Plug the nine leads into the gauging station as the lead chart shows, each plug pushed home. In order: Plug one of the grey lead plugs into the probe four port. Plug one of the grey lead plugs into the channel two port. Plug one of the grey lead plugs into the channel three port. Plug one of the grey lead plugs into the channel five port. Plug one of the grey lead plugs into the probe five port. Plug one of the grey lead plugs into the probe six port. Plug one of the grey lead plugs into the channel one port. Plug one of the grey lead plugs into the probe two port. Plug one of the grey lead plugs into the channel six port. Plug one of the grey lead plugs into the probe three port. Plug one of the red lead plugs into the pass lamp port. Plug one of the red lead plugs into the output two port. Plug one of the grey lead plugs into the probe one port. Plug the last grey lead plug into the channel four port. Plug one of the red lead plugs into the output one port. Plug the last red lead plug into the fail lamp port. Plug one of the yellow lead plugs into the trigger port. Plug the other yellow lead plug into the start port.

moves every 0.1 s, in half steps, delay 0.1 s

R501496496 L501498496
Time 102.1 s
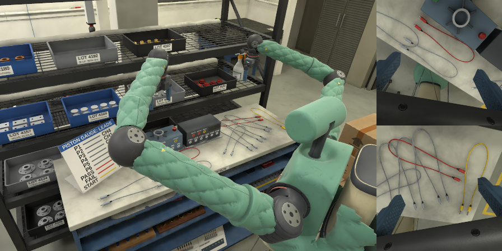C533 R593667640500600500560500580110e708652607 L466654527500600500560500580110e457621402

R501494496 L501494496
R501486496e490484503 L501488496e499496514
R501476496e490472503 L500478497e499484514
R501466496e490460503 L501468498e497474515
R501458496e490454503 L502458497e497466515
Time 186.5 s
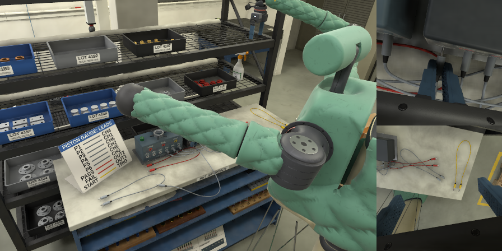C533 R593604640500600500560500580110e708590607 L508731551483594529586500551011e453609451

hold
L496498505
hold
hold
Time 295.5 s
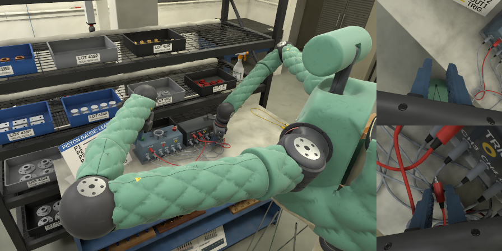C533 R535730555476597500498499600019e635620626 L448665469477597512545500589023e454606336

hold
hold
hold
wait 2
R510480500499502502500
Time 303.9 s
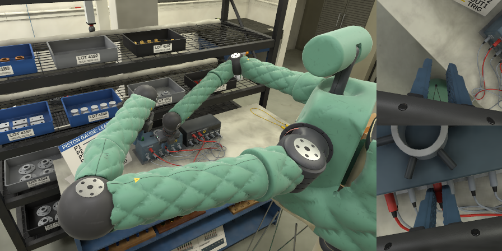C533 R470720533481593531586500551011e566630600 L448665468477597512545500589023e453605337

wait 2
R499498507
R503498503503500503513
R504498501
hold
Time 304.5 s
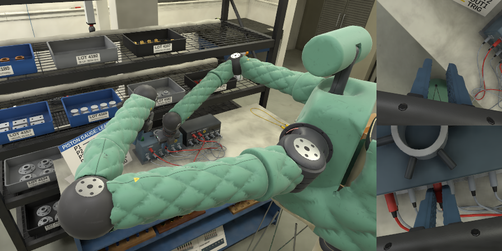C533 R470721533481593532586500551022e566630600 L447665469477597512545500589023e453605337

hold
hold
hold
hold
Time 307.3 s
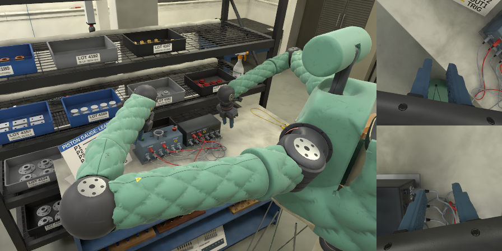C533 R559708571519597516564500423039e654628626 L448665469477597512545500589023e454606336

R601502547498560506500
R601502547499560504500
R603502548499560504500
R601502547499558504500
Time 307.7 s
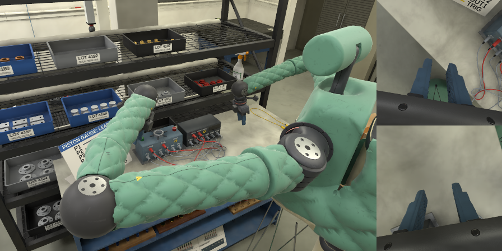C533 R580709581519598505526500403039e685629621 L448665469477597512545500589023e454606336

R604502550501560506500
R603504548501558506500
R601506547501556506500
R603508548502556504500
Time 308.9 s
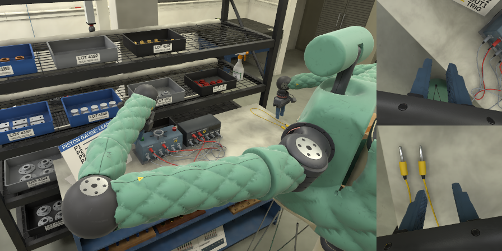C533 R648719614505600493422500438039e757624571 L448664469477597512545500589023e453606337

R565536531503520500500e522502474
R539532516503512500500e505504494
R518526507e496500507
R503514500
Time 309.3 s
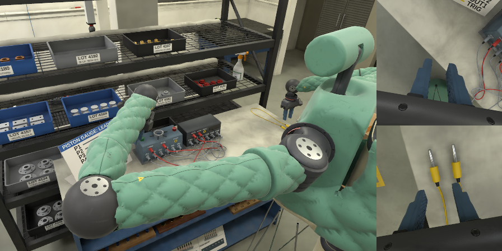C533 R659726619504600493414500448039e760625566 L448664469477597512545500589023e453606337

R500504497500500500500
hold
hold
hold
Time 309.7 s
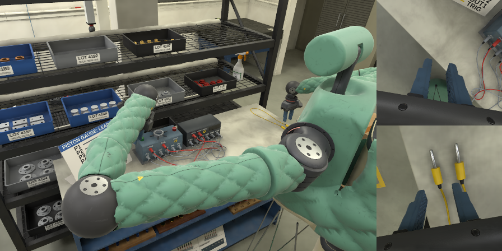C533 R660728619504600493414500449039e760625567 L448664469477597512545500589023e453606337

hold
R500496497
R498496496
hold
hold
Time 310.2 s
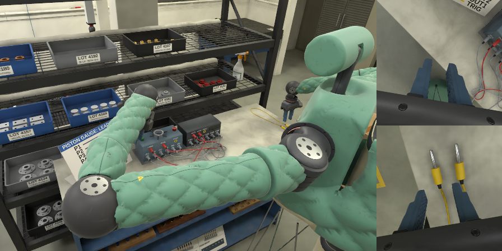C533 R659728619504600493414500449039e759624567 L448664469477597512545500589023e453606337

hold
R504506495489500494488
R506520492479500488500
R508532491474500484500
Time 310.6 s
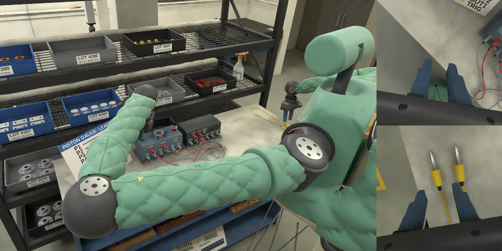C533 R660729619507599489414500449039e759624568 L448664469477597512545500589023e453606337

R507534488473500483500
R507528488477500487500
R507520488486500491500
R506512489
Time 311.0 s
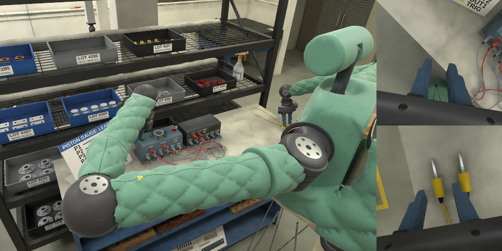C533 R661737617517594472414500449027e750624579 L448665470477597511545500589023e453606337

R502504491498500499500
hold
hold
R500498500
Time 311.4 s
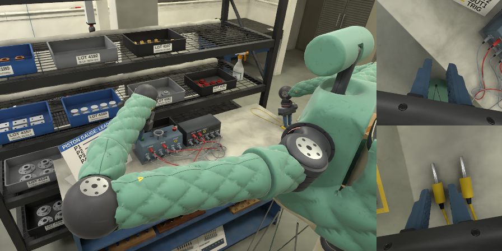C533 R662738616517594471414500449027e749624580 L448664469477597512545500589023e453606336

R500498500500500500473
hold
hold
hold
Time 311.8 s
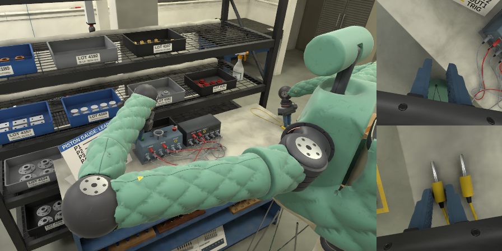C533 R661738616517594470414500449014e749624580 L448664469477597511545500589023e453606337

hold
hold
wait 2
R500478497e501506498
R495458493500498500500e506504492
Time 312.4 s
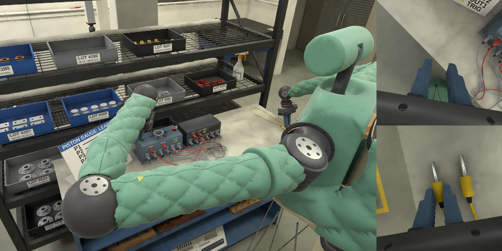C533 R661738616517594471414500449013e749624580 L448664469477597512545500589023e453606337

R476436485500486500500e501506498
R455428473499474502500
R431428464499460502500
R415434456499450502500
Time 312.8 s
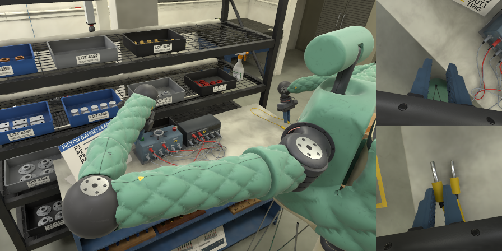C533 R655725613520594473421499439013e749625580 L448664469477597512545500589023e453606336

R409446453499444502500
R409454453497440500500
R410462452496438502500
R414468453496438502500
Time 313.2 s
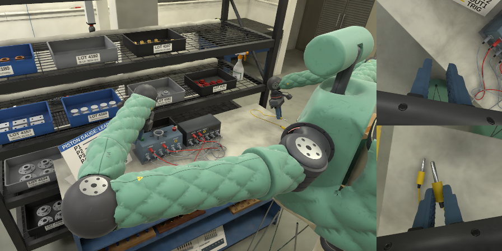C533 R639716605528594481447498415013e741625589 L448665469477597511545500589023e453606337

R414472453496434502500
R416478454497432500500
R413482454497432500500
R416486457497434500500
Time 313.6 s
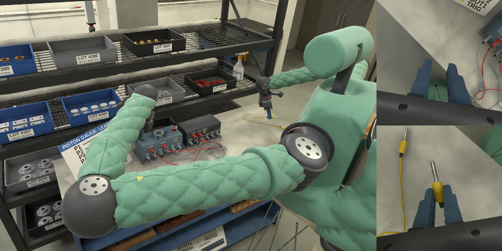C533 R621711596533594493491496400013e725627602 L448664469477597511545500589023e453606337

R415488456497430500500e388508563
R415490456497430500500e385504558
R416490457497430500500e383504551
R418494455496430499500e379504546
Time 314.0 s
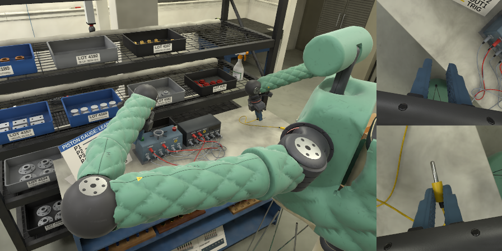C533 R601709587533594510544493411013e699629616 L448664469477597511545500589023e453606336

R418496455497430497500
R419496457498430499500
R415496456498430499500
R415496456498430499500
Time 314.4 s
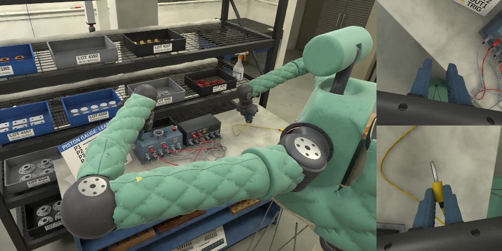C533 R584708579526594523582491443013e676630623 L448665469477597512545500589023e453606336

R412498453498430499500e377500518
R412500453498432499500e380494513
R409500453500436497500
R406500451500436497500
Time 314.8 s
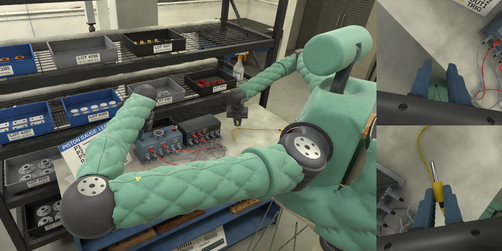C533 R568708571516594531598489483013e658629626 L448664469477597512545500589023e453606336

R403502451500438497500
R403506451500440500500
R402512453500446500500e388502488
R411518460500456500500e401502486
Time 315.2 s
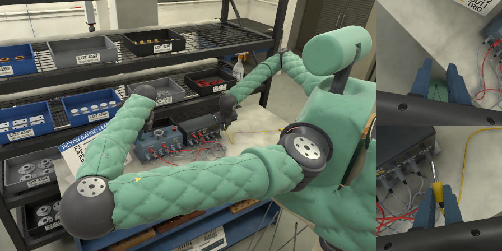C533 R547709561503593536595487527013e634630626 L447665469477597512545500589023e453606336

R431532477500468500500
R455542494500478500500
R481542508
R495532512
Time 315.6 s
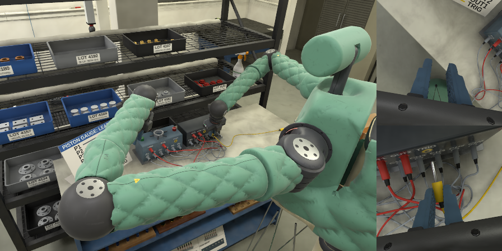C533 R532716556495593536586486549013e619631624 L447665469477597512545500589023e454606336

R501514508
hold
hold
hold
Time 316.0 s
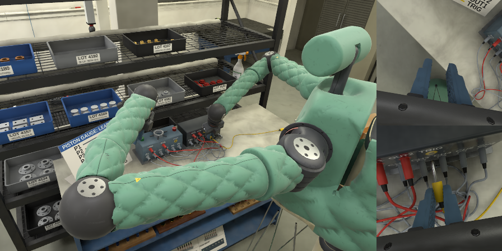C533 R531720557494593536585486551013e619633623 L448664469477597512545500589023e454606336

R503498500
hold
R506498502
R507500504
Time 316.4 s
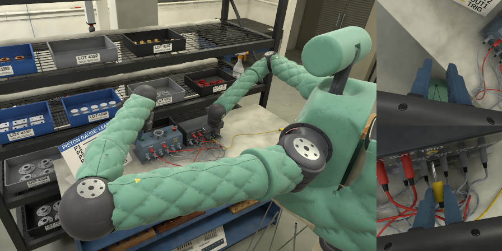C533 R531720557494593536585486550013e619634623 L447665469477597512545500589023e454606336

hold
R504498501500498500500
hold
R503498500
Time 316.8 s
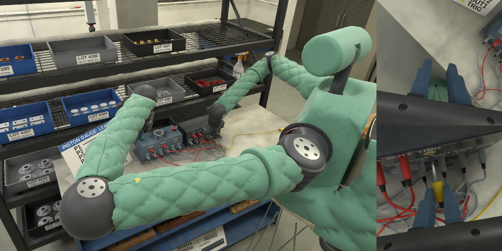C533 R531720558494593536585486551013e620634624 L448665469477597512545500589023e454606336

R502498501
R498498506
R495496512
R495496512
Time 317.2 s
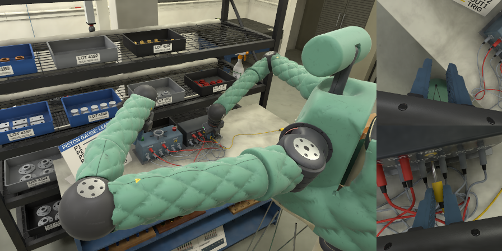C533 R531720558494593536585486551013e620633624 L447665469477597512545500589023e454606336

R497498510
R497498510
R498498509
hold
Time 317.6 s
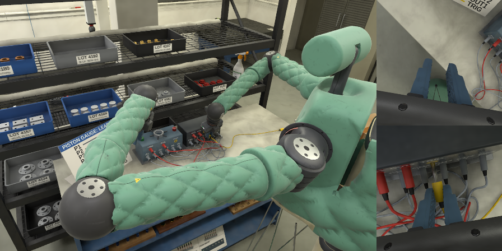C533 R530720560494593536585486551013e620633624 L448665469477597512545500589023e454606336

R502498501
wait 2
R499498507
R494498513
R490498518
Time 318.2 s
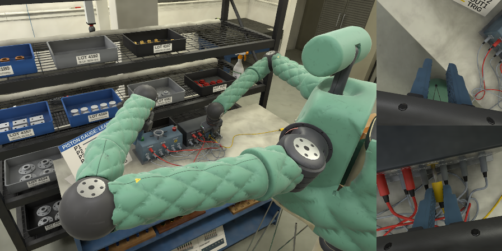C533 R529720561494593536585486551013e621633624 L448665469477597512545500589023e454606336

R492498516
R491498521
R491498521
R489498522
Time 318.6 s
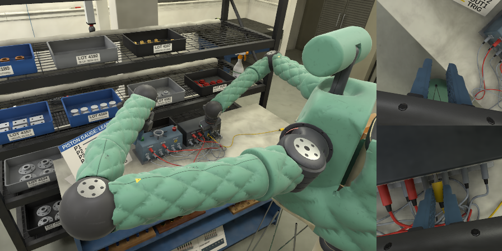C533 R527720564495594535585486551013e622633624 L448664469477597512545500589023e454606336

R488498524
hold
hold
hold
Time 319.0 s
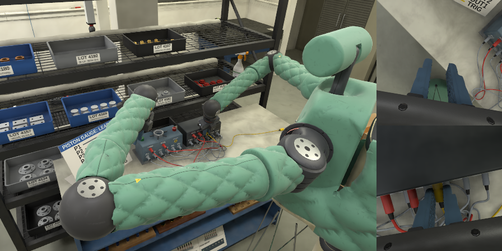C533 R526720566495594535585486551013e622632624 L448665469477597512545500589023e453606336

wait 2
R499498504
R503498500503500503513
hold
R504498498
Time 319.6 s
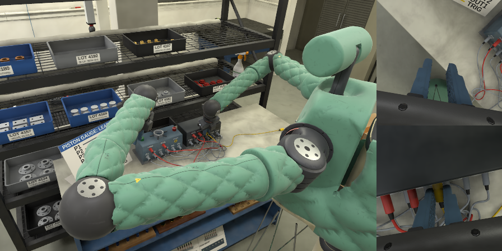C533 R526720566495594535585486551022e622633624 L447665469477597512545500589023e453606337

hold
hold
hold
R503498500
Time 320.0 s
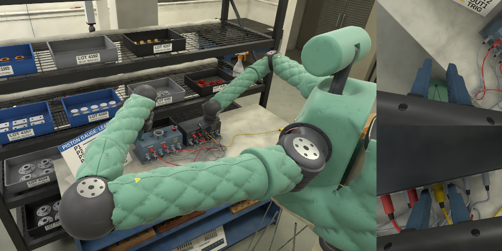C533 R526720566494593536585486551026e622632624 L447665469477597512545500589023e454606336

hold
hold
hold
R505480494
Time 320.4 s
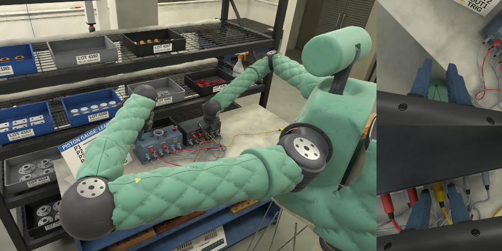C533 R526720566494593536585486551026e622633624 L447665469477597512545500589023e454606336

R510462488e493478499
R526448488499506502500e510474503
R548446495497512500513
R579460514496522499500
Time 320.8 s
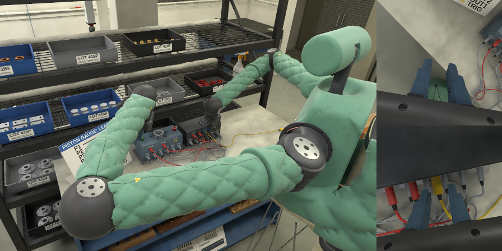C533 R528714564494593536586486550026e623629624 L447665469477597512545500589023e454606336

R605474530494530501500
R623488542493540502500
R625494543492546501500
R622496544492550501500e632502494
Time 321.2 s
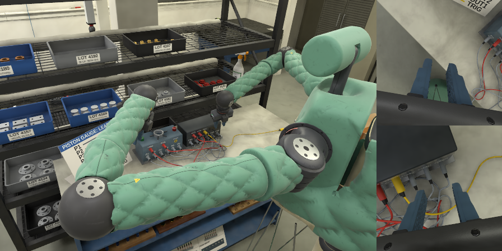C533 R547708569500595533594489532039e644628627 L448665469477597512545500589023e454606336

R618496543492552501500e632498487
R618498543492554504500e643500478
R619500541492556504500e649502470
R616500541492554506500
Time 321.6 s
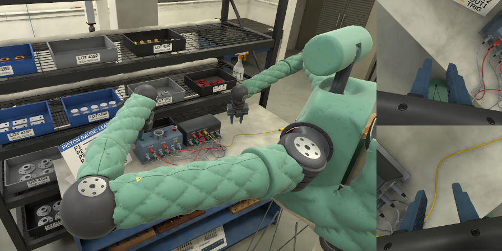C533 R572708578509597524600491497039e675628624 L448665469477597512545500589023e454606336

R615502540492556506500
R616504541492556506500
R613506542494556508500
R615510540496554507500
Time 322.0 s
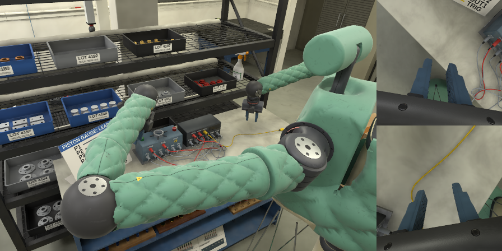C533 R598709588512598513589495454039e715628608 L448664469477597512545500589023e453606336

R613514539496552507500
R616520538496550507500e619498406
R613526539498546509500e606502406
R613534539499542507500e595500407
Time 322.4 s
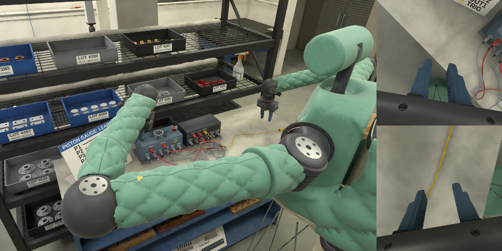C533 R619712595510599507570497428039e736626594 L448664469477597512545500589023e453606336

R604540537501536506500e572494422
R585546529499528504500e550492443
R563546521500520503500e529494464
R534538512502510501500e508496491
